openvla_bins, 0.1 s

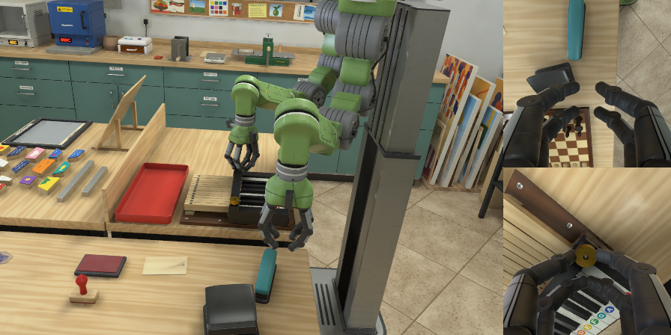R -30 -3 1333, -6 89 45, 77 -24 59, 19, tips 18 -19 146, 18 16 146, -18 4 141, -18 -5 141. L 67 147 846, -5 89 45, 99 10 -8, 18, tips 19 17 147, 18 -17 146, -18 -17 146, -18 17 146. Base. Camera 677, 6 -89 -45

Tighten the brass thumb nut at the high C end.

125 128 127 126 164 145 8 128 128 128 128 128 128 128 128 128 128 128 128 128 128 128 128 128 128 37 128 128 128 128 128 128 128 128 128 128 128 128 128 128 128
